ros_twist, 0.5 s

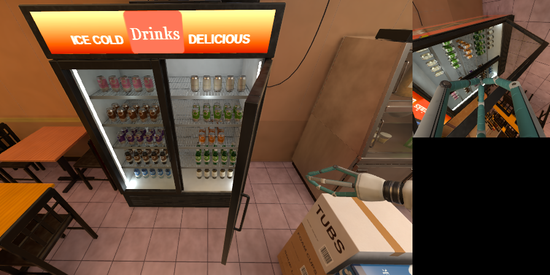R 517 -419 492, 69 48 -54, -72 52 -45, 9, tips 0 -11 200, 9 6 200, -9 5 199. Base. Head 0 36. Camera 106 -11 988, 81 0 -59, 0 -100 -1

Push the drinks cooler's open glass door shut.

twist: {linear: {x: 0.005, y: -0.007, z: -0.004}, angular: {x: 0.00, y: 0.00, z: 0.00}}
gripper: {position: 0.009}
thumb: {thumb_x: 0.000, thumb_y: 0.000, thumb_z: 0.000}
index: {index_x: 0.000, index_y: 0.000, index_z: 0.000}
middle: {middle_x: 0.000, middle_y: 0.000, middle_z: 0.000}
cmd_vel: {linear: {x: 0.230, y: 0.101}, angular: {z: -0.003}}
head: {pan: 0.00, tilt: 0.00}
